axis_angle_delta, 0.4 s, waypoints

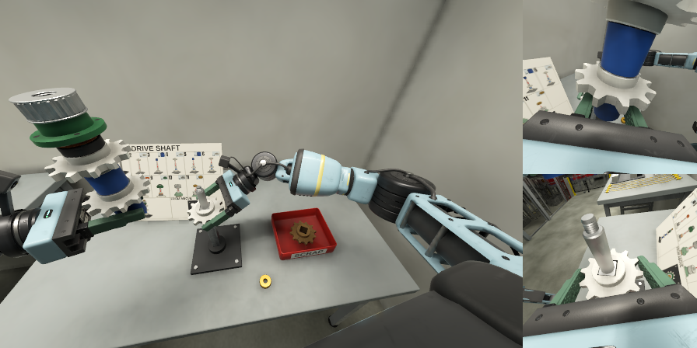R 525 36 947, -9 88 -47, 99 11 1, 95. L 469 141 1073, 24 -96 -16, -97 -24 0, 44. Base. Head -17 40. Camera 190 -25 1334, 73 -23 -64, -29 -96 0

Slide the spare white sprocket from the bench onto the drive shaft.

right position: 0.0 0.1 -9.8; rotation: 0.23 -0.18 -0.96 0.1; gripper: 8.6
left position: 0.0 0.0 0.2; rotation: -0.78 -0.62 -0.04 0.1; gripper: 3.4
base: 0.0 0.0 0.0
